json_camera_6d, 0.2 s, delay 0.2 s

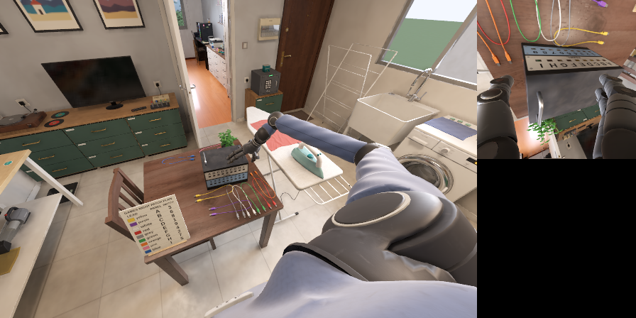R 19 7 1082, -45 54 71, -85 -2 -52, 152, tips 0 -92 176, 15 90 178, -15 90 178. Base. Camera 1731, 0 -72 -69
{"arm": {"position": [0.019, 0.007, 1.082], "rotation": [0.265, 0.842, -0.469, -0.855, -0.019, -0.518], "gripper": 0.152, "thumb": [0.000, -0.092, 0.176], "index": [0.015, 0.090, 0.178], "middle": [-0.015, 0.090, 0.178]}, "base": [0.000, 0.000, 0.000]}

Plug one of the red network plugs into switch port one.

{"arm": {"position": [0.005, 0.017, 1.081], "rotation": [0.263, 0.844, -0.467, -0.855, -0.020, -0.518], "gripper": 0.152, "thumb": [0.000, -0.092, 0.176], "index": [0.015, 0.090, 0.178], "middle": [-0.015, 0.090, 0.178]}, "base": [0.000, 0.000, 0.000]}
